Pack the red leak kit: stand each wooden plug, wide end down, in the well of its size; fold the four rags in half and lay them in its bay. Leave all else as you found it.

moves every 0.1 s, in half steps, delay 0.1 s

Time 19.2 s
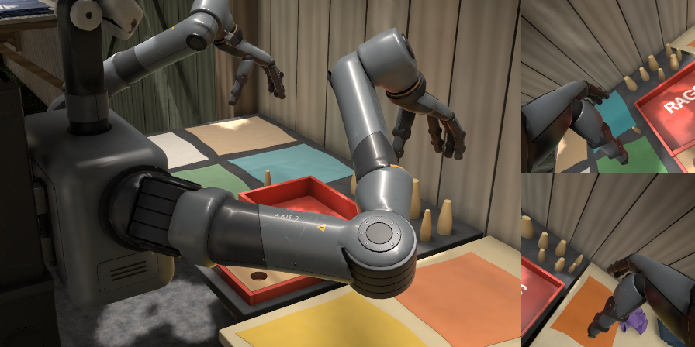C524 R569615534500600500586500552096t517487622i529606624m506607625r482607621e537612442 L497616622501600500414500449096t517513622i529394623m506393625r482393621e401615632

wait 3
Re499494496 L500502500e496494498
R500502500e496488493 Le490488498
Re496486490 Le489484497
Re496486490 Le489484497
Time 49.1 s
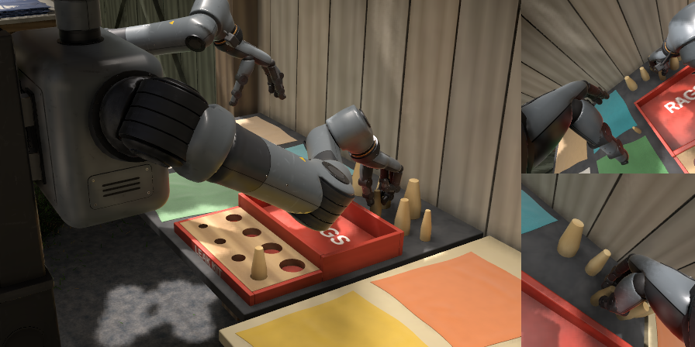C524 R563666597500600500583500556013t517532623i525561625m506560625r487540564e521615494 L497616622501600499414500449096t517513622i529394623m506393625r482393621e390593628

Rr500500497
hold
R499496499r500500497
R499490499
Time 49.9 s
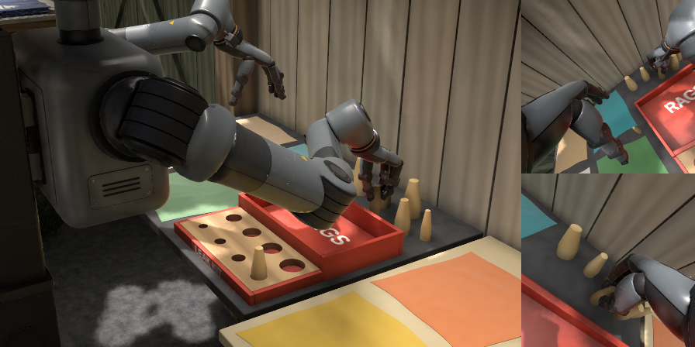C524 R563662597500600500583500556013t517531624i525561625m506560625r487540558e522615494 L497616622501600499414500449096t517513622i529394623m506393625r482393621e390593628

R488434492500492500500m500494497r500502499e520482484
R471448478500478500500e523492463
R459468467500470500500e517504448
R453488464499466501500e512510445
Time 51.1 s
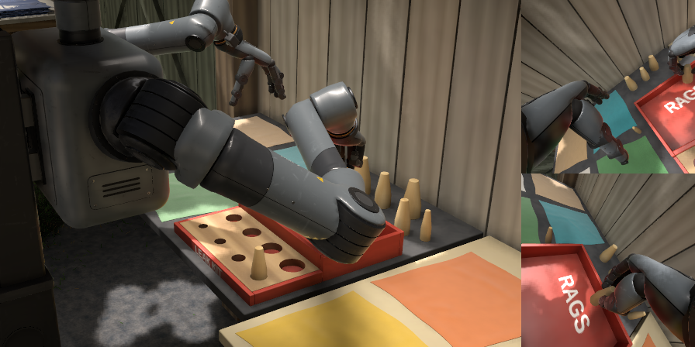C524 R539647580501600500538500592013t517531624i525561625m506560625r486543556e529615468 L497616622501600499414500449096t517513622i529394623m506393625r482393621e390593628

R450500467500464500500
R450500464500464500500
R452500466500466503500
R452500466500466503500
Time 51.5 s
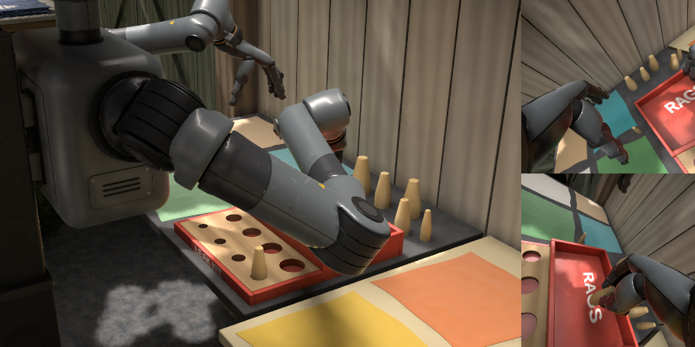C524 R530648574501600500516500599013t517531624i525561625m506560625r486543556e529614459 L497616622501600499414500449096t517513622i529394623m506393625r482393621e390593628

R452500466499466501500
R452500466499466501500
R452500466499464501500
R452500466500464500500
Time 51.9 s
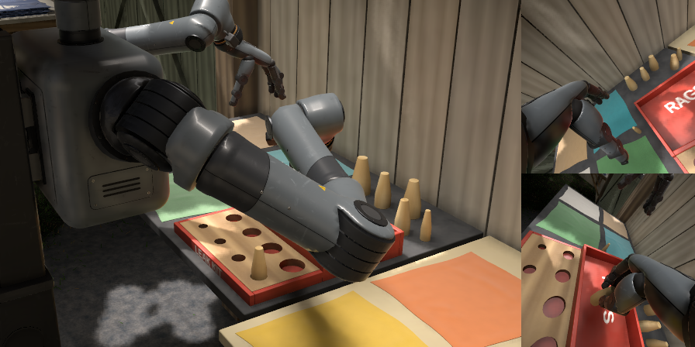C524 R518647565500600500487500599013t517531624i525561625m506560625r486543556e529612452 L497616622501600499414500449096t517513622i529394623m506393625r482393621e390593628

R450502464500466500500
R447506464499466501500
R445510461499466501500
R441514460500466503500
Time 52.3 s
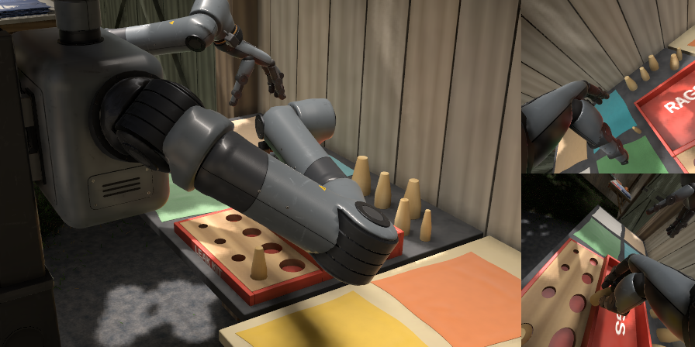C524 R507648558500600500462500592013t517531624i525561625m506560625r486543556e529610447 L497616622501600499414500449096t517513622i529394623m506393625r482393621e390593628

R439520458501468504500
R441524460500472506500
R449528466500478506500
R463530475500484503500
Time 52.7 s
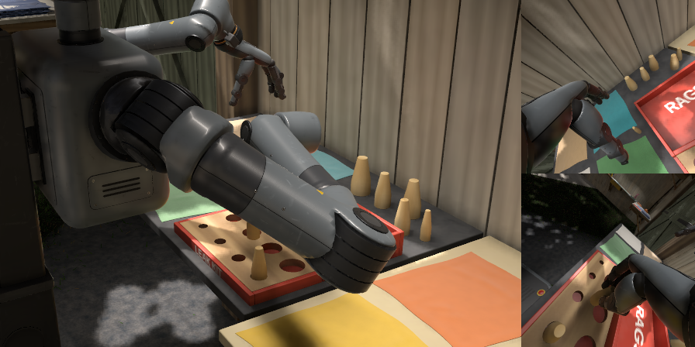C524 R494652549498600501441498581013t517531624i525561625m506560625r486543556e528610442 L497616622501600499414500449096t517513622i529394623m506393625r482393621e390593628

R478526485500490503500
R492520494
R499514499
hold
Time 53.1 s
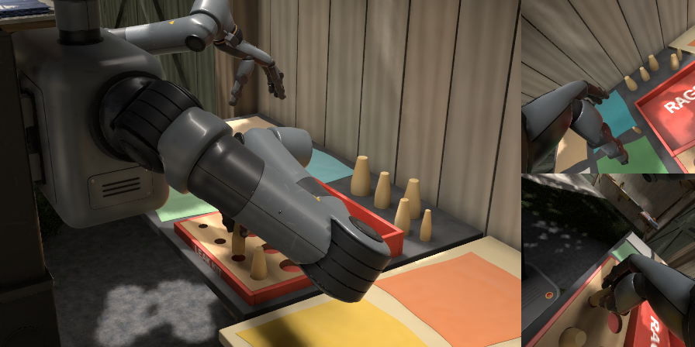C524 R489658545496600501435497576013t517531624i525561625m506560625r486543556e526612440 L497616622501600499414500449096t517513622i529394623m506393625r482393621e390593628

hold
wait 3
R499500501
R499502501500500497500
R500504500502500496500
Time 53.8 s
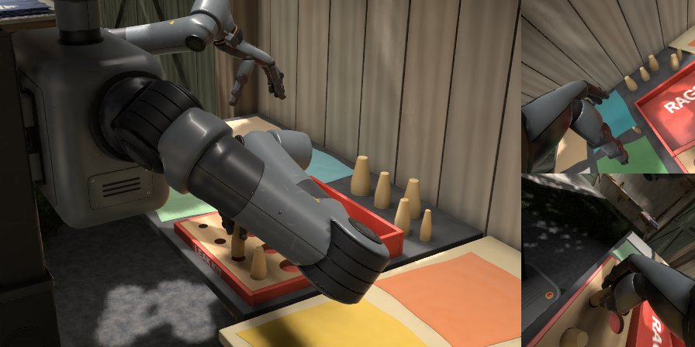C524 R488659545496600501435497576013t517531624i525561625m506560625r486543556e526613440 L497616622501600499414500449096t517513622i529394623m506393625r482393621e390593628

R499504501502500496500
R497504500502500496500
R499504499
hold
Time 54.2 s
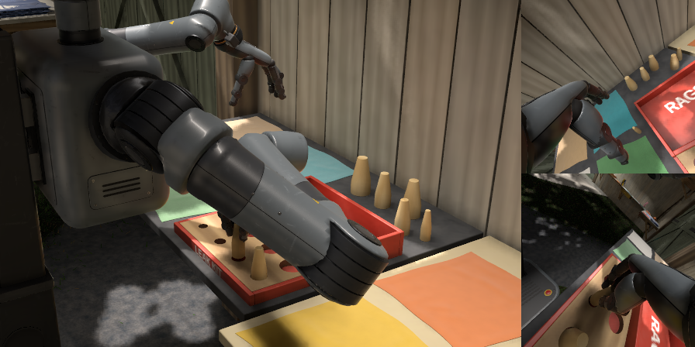C524 R488659545499600502435498576013t517531624i525561625m506560625r486543556e525613440 L497616622501600499414500449096t517513622i529394623m506393625r482393621e390593628

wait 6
R499500501
R499502501
R500504500
R500506500
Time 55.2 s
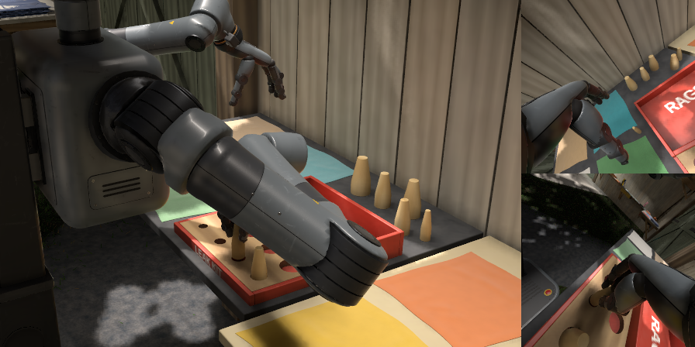C524 R488660545499600502435498576013t517531624i525561625m506560625r486543556e525613440 L497616622501600499414500449096t517513622i529394623m506393625r482393621e390593628

R500506500
R500504500
R500504500
R500504500
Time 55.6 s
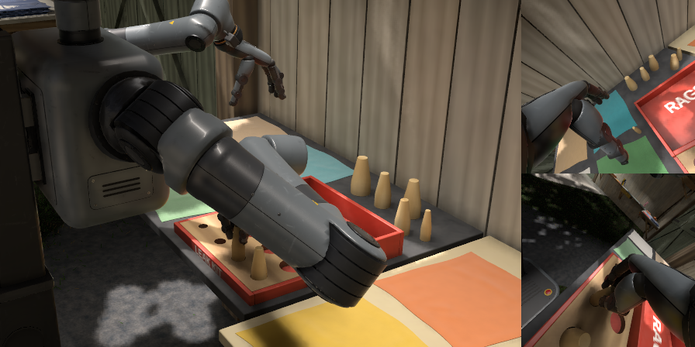C524 R488661545499600502435498576013t517531624i525561625m506560625r486543556e525614440 L497616622501600499414500449096t517513622i529394623m506393625r482393621e390593628

hold
hold
hold
R500504500
R500506500
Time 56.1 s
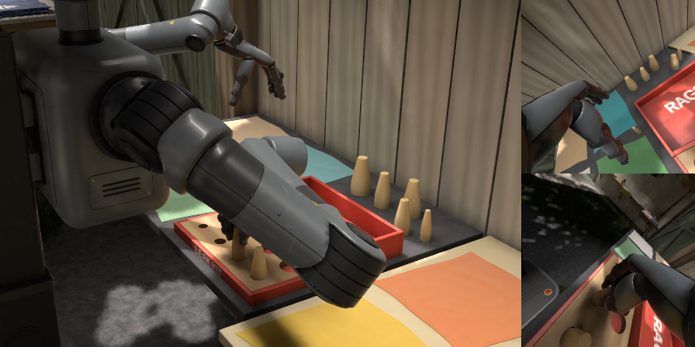C524 R488662545499600502435498576013t517531624i525561625m506560625r486543556e525614440 L497616622501600499414500449096t517513622i529394623m506393625r482393621e390593628

R500508500
R500508500
R500508500
R500506500
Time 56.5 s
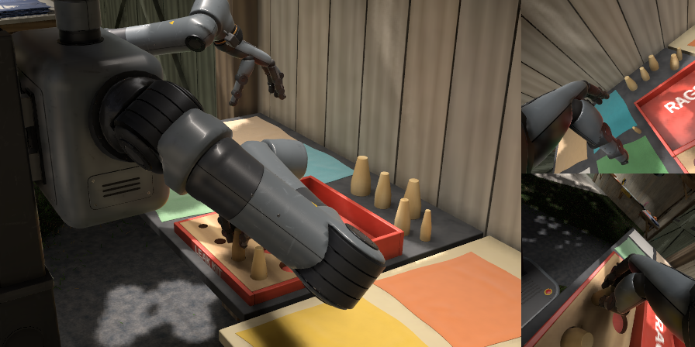C524 R488663545499600502435498576013t517531624i525561625m506560625r486543556e524615440 L497616622501600499414500449096t517513622i529394623m506393625r482393621e390593628

R500504500
hold
hold
hold
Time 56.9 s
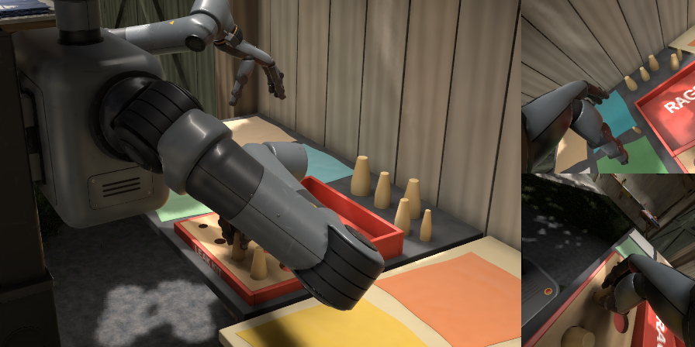C524 R488664545499600502435498576013t517531624i525561625m506560625r486543556e524615440 L497616622501600499414500449096t517513622i529394623m506393625r482393621e390593628

Rt501506499i500497500m500497499
Rt499500500i500499500m500499500
Rt500499500i500501500m500501500
Rt500499500i500502500m500502500
Rt500498500i500503500m500503500
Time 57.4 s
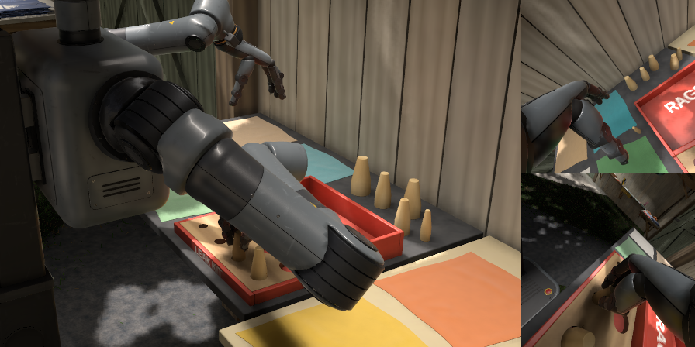C524 R488664545499600502435498576015t516530624i525561625m506560625r486543556e524615440 L497616622501600499414500449096t517513622i529394623m506393625r482393621e390593628

Rt500498500i500503500m500503500
Rt500492500i501508500m500509500r500499504
Rt500492500i501509500m500510500r500499505
Rr500499505
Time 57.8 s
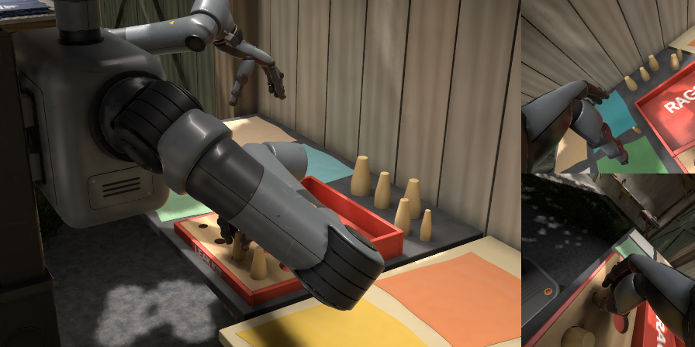C524 R488664545499600502435498576023t516526624i525566625m506565625r486543557e524615440 L497616622501600499414500449096t517513622i529394623m506393625r482393621e390593628

Rr500499505
Rr500499505
Rr500499504
hold
